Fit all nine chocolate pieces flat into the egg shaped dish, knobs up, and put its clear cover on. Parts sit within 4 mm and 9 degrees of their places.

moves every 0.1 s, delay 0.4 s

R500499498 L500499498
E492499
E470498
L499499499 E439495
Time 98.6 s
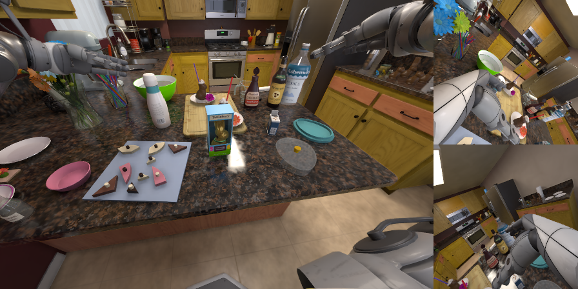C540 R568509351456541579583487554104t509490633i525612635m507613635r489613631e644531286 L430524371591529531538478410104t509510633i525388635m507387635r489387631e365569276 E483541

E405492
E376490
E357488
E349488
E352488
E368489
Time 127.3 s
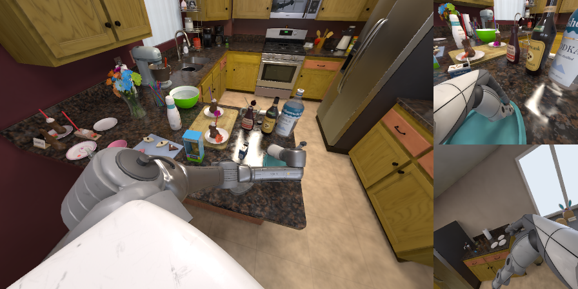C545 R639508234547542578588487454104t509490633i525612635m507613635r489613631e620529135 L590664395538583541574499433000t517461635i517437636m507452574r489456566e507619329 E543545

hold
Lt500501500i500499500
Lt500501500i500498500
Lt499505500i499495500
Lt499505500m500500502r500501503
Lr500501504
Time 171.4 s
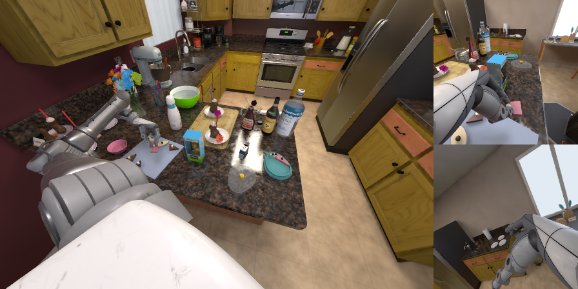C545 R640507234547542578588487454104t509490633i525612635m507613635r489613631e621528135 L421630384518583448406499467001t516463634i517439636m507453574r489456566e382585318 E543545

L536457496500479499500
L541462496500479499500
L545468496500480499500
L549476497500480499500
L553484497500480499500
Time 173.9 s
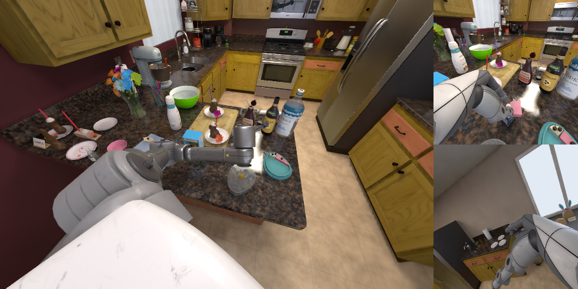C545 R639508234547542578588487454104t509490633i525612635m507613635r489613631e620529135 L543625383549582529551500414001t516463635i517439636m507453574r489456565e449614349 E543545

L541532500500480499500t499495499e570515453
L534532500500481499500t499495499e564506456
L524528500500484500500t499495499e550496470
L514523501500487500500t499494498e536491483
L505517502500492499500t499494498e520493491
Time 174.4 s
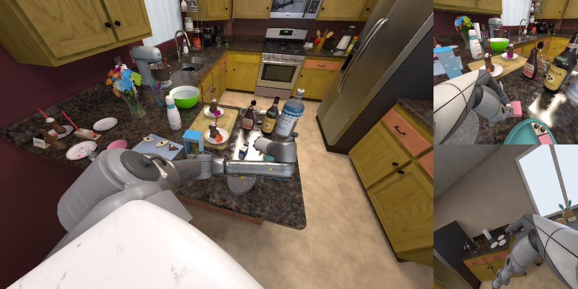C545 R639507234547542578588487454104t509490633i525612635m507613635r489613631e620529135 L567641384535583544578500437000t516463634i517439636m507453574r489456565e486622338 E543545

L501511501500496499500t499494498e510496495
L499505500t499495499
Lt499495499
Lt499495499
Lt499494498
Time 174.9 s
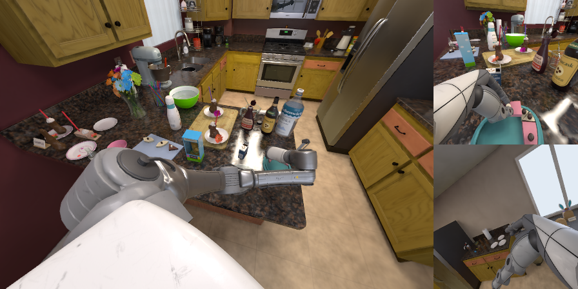C545 R639508234547542578588487454104t509490633i525612635m507613635r489613631e619528135 L579655384522583552592500460000t516463634i517439636m507453574r489456565e508622324 E543545

Lt499494498
Lt499494498
L497500501t499495499
L496500501t499495499
Lt499494499
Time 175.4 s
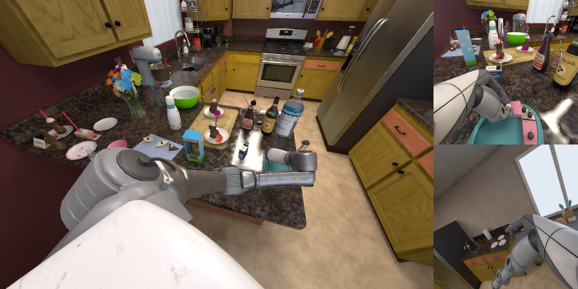C545 R639508234547542578588487454104t509490633i525612635m507613635r489613631e620529135 L580656384522583552592500461001t516463635i517439636m507453574r489456565e510621323 E543545

Lt499494498
Lt499494498
Lt499494498
Lt499495499
Lt499495499
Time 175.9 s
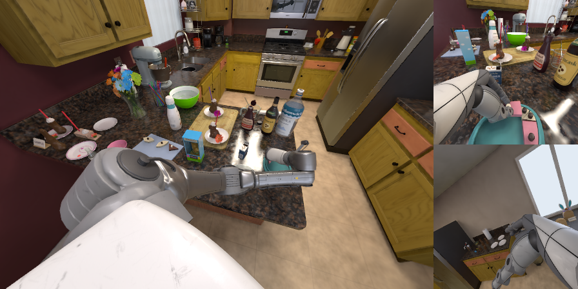C545 R639508234547542578588487454104t509490633i525612635m507613635r489613631e620529135 L579657384522583552592500461001t516463635i517439636m507453574r489456565e509622323 E543545

Lt499494499
Lt499494498
Lt499494498
Lt499494498
Lt499495498
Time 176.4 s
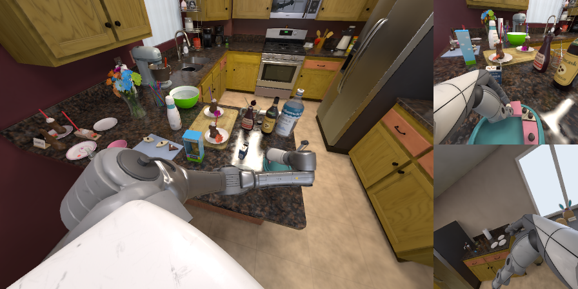C545 R639508234547542578588487454104t509490633i525612635m507613635r489613631e620529135 L579657384522583552592500461001t516463635i517439636m507453574r489456565e509622323 E543545

Lt499495499
L499501501499500499500t499494499
L500504501498500499500t499494499
L499506500t499494498
L499507500t499494498
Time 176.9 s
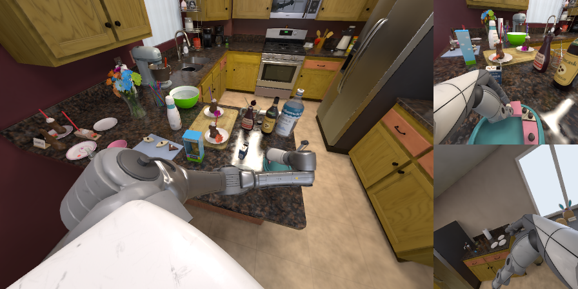C545 R639508234547542578588487454104t509490633i525612635m507613635r489613631e620529135 L579657384522583552592500461001t516463634i517439636m507453574r489456565e509622323 E543545

L499509500t499494498
L499509500t499494498
L498507499t499495499
L498505500t499495499
L498504501500501500500t499494499
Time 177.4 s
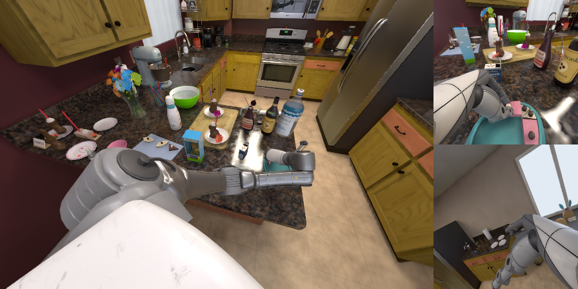C545 R639508234547542578588487454104t509490633i525612635m507613635r489613631e620529135 L579659385523583550592499461000t516462635i517439636m507453574r489456565e509622323 E543545

L497503502500503500500t499494498
L496502503500504499500t499494498
L497500503500504499500t499494498
Lt499494498
Lt499494499
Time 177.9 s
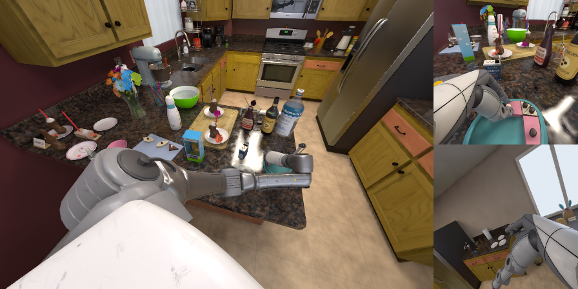C545 R639508234547542578588487454104t509490633i525612635m507613635r489613631e620529135 L579663385523583550592499460001t516463635i517439636m507453574r489456565e510622322 E543545

Lt499494499
Lt499494499
L498499500t499497499i500503499
Lt500499500i500501500
L498498500t500501500i500499500
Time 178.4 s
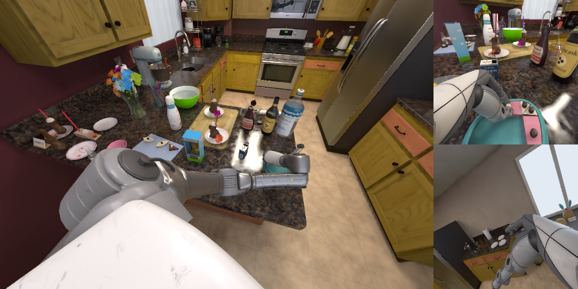C545 R639507234547542578588487454104t509490633i525612635m507613635r489613631e620529135 L579664386526583549590498456001t516463635i517439636m507453574r489456565e507623323 E543545

L498497500
L499497500t500501500i500499500
L499497500t500501500i500499500
L498495500t499504500i499496500
L497492499t499505499i499493499m500500502r500501503
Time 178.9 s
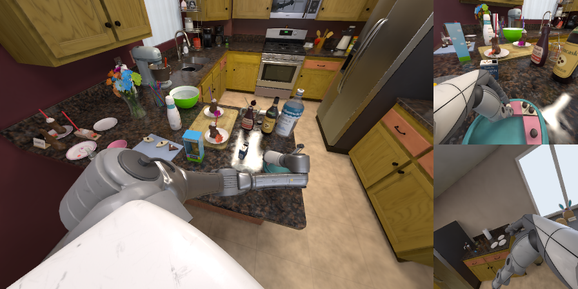C545 R639508234547542578588487454104t509490633i525612635m507613635r489613631e620529135 L579664386526583549590498456002t516464635i517438636m507453574r489456565e507623323 E543545

L494488498t499503499i499494500r500501504
L489484495m500500502r500501504
L479482491501501500500i500499500m499500502r500500503
L465482484501503500500m499500502e465516503
L454485479502504499500m500500502e454522497
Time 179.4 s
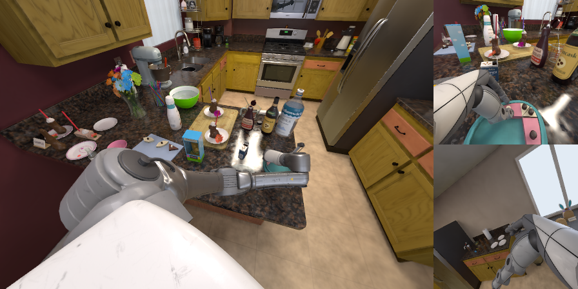C545 R639508234547542578588487454104t509490633i525612635m507613635r489613631e620529135 L579662386526583549590498456007t516467635i517434635m507453574r489456566e506623323 E543545

L447491476502505499500m500500502r500500501e451528481
L445496476502505499500m500500502e451530469
L445499475503505499500m500500502e451529462
L446501475503505499500e452526456
L446501475503505499500e451521453
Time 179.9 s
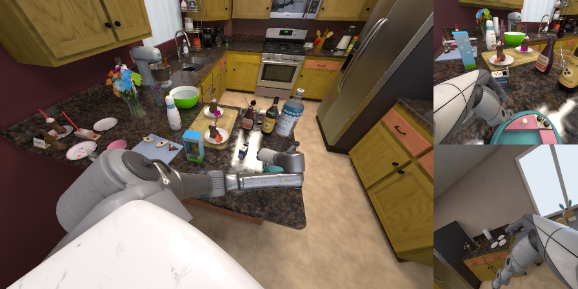C545 R639508234546542578588487454104t509490633i525612635m507613635r489613631e619529135 L566653380528582549588498453010t515468634i517431635m507453578r489457571e492630324 E543545

L445501476503505499500e448515454
L444501476503506499500e445509456
L444501477503506499500e443504454
L444501478503505499500e439497460
L443501481503505498500e433489468
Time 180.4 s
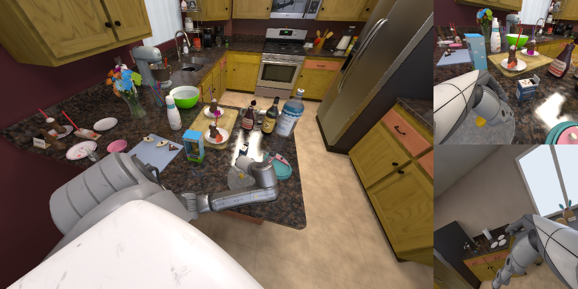C545 R639507234546542578588487454104t509490633i525612635m507613635r489613631e620529135 L539652367535579549583498444010t515468634i517431635m507453580r489457571e466644304 E543545

L442501484503505498500e428481474
L441501488502505498500e426472476
L441501492502506498500e426464479
L441501497502506498500e427456481
L441500503503506498500e431449484
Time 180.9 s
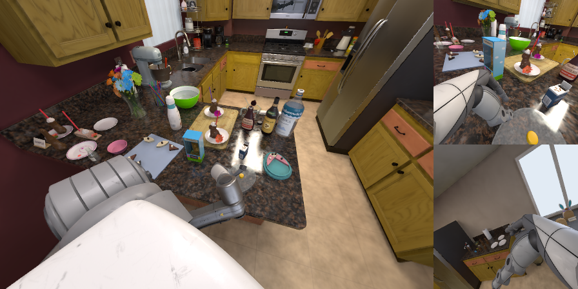C545 R639508234547542578588487454104t509490633i525612635m507613635r489613631e620529136 L511652356543576549576499435010t515468634i517431635m507453580r489457571e434644283 E543545

L442500509503505498500e437444488
L443501515502505498500e446443492
L445501522502505498500e456445497
L449500529502505498500e468455496
L453500535502505499500e485476488
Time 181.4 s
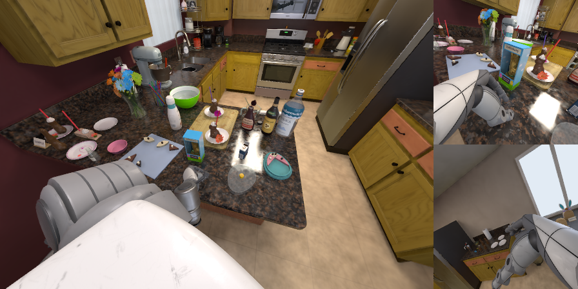C545 R640507234547542578588487454104t509490633i525612635m507613635r489613631e621529136 L482652353550572547569499428010t515468634i517431635m507453580r489457571e396624273 E543545

L457500540502504499500e495491489
L460500543502502499500e496493503
L462500545e494490517
L463501546e495490524
L464502547e497493526
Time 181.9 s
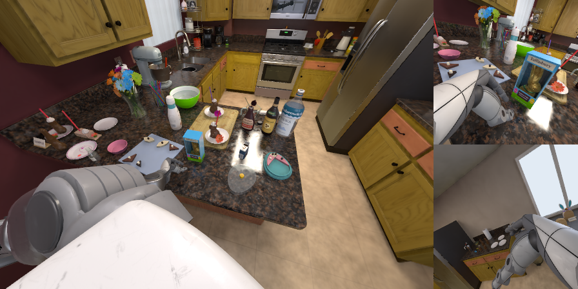C545 R640507234547541578588487454104t509490633i525612635m507613635r489613631e621529136 L455652365558569543561499421010t515468634i517431635m507453580r489457571e376600269 E543545

L466504546e499495527
L469507543e502499527
L475509538e505504525
L483511529e507508519
L491511519
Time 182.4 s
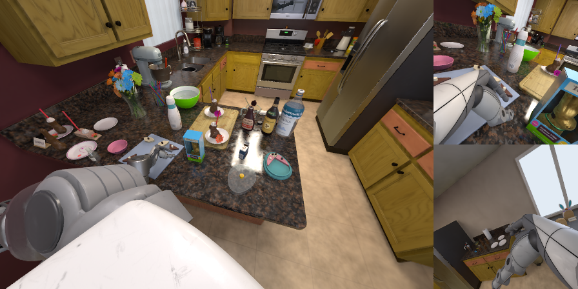C545 R640508234547542578588487454104t509490633i525612635m507613635r489613631e621529136 L435653388560568543559499419010t515468634i517431635m507453580r489457571e373594277 E543545

L497510511
L500508505
hold
hold
hold
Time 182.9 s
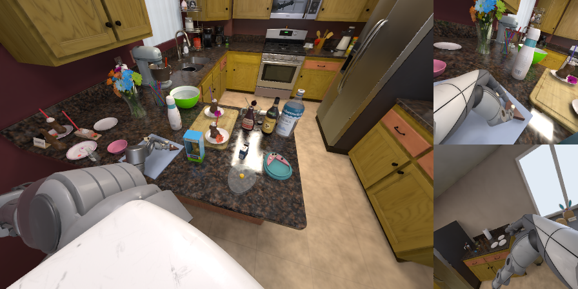C545 R640508234547542578588487454104t509490633i525612635m507613635r489613631e621529135 L424658406560568543559499419010t515468634i517431635m507453580r489457571e375596288 E543545

hold
hold
L501500499
hold
hold
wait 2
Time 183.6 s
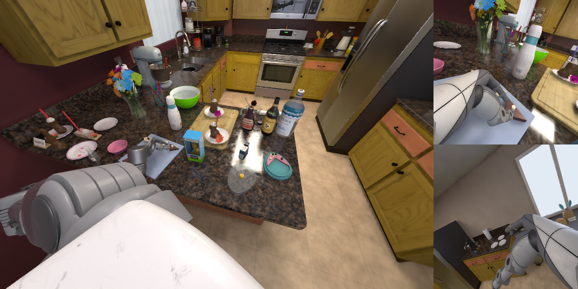C545 R640508234547542578588487454104t509490633i525612635m507613635r489613631e621529135 L424660407559568544560500420010t515468634i517431635m507453580r489457571e377598289 E543545

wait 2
L504500505
L508501511
L509506512
L507511510
L504512506
L501509501
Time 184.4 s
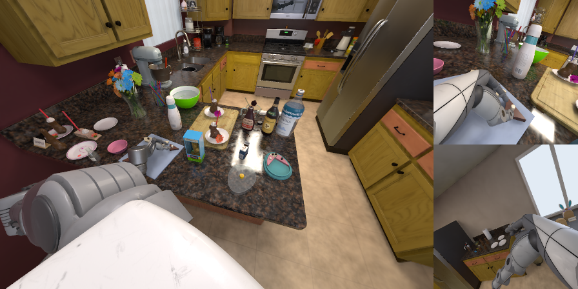C545 R640508234547542578588487454104t509490633i525612635m507613635r489613631e621529136 L425660408559568544560500420010t515468634i517431635m507453580r489457571e377599290 E543545

hold
hold
L500500499t500499500i500501500
Lt501496500i500504500
hold
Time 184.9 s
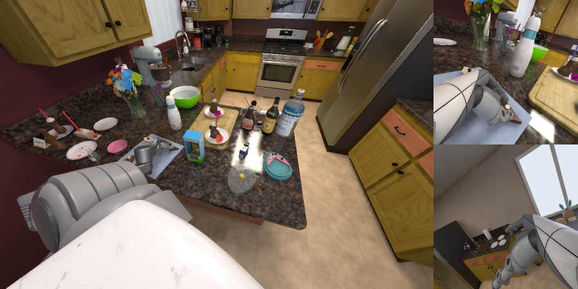C545 R640508234547542578588487454104t509490633i525612635m507613635r489613631e621529135 L428665413559568544560500420010t515468634i517431635m507453580r489457571e381604294 E543545

Lt500496500i500505500
Lt501496500i501505500
Lt501496500i501505500
Lt501496500i500501500
Lt500499499i500502499
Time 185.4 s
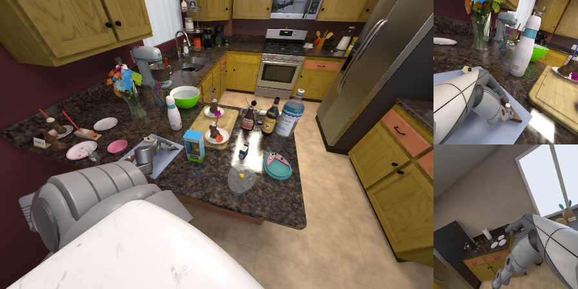C545 R640508234547542578588487454104t509490633i525612635m507613635r489613631e621529135 L428665413559568544560500420006t516465634i517434635m507453580r489457571e382604294 E543545

Lt500497499i500505498m500500498r500500498
Lt500497499m500500497r500500497
Lt500496499i501505499m500500496r500500497
Lt500496499m500500497r500500497
Lt500496499m500500497r500499498
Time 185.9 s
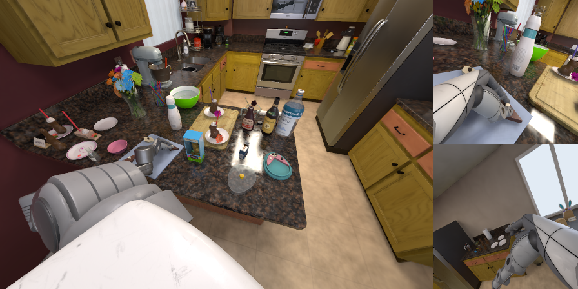C545 R640508234547542578588487454104t509490633i525612635m507613635r489613631e621529135 L428666413559568544560500420001t516462634i517437636m507453580r489457571e382604294 E543545

L499498499t500496499r500499498
L499495499
L500491499
L501485497e491486502
L501479493500501500500e487480500
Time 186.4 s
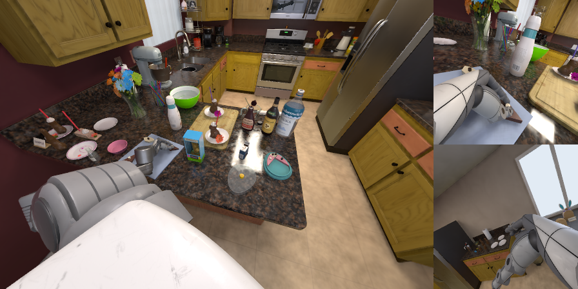C545 R640508234547542578588487454104t509490633i525612635m507613635r489613631e621529135 L428666413559568544560500420001t516462634i517438636m507453575r489456567e382604294 E543545

L502472483e484475492
L504468472e482473483
L506471459e485481469
L507478450501501500500e489491457
L508485445501502499500e494497451
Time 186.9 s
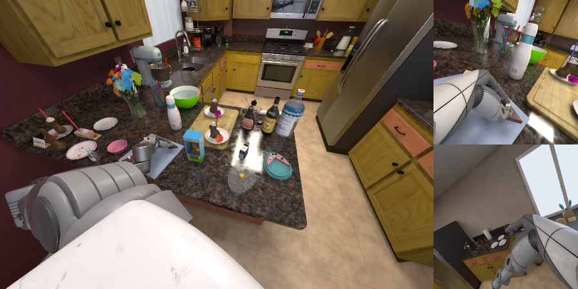C545 R640507234547542578588487454104t509490633i525612635m507613635r489613631e621529135 L428658411559568543559500419001t516462634i517438636m507453574r489456566e378599294 E543545

L509491444500502499500
L511495444500502499500
L513497445500502500500
L520499449500502500500e506503457
L530500454500503499500e509506467
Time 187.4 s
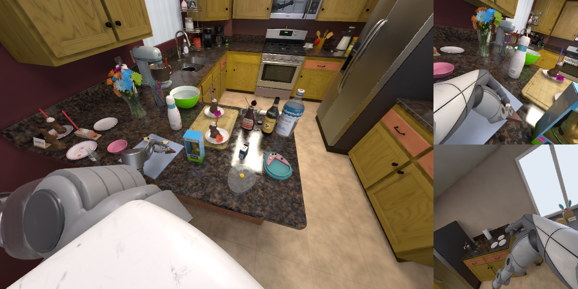C545 R640507234547542578588487454104t509490633i525612635m507613635r489613631e621529136 L432647388559568543558500419001t516462634i517438636m507453574r489456566e371590278 E543545

L540500463e511514480
L547500471500502499500e513521492
L552500481500502500500e515529506
L555500488500503500500e518535517
L557501494e522540525
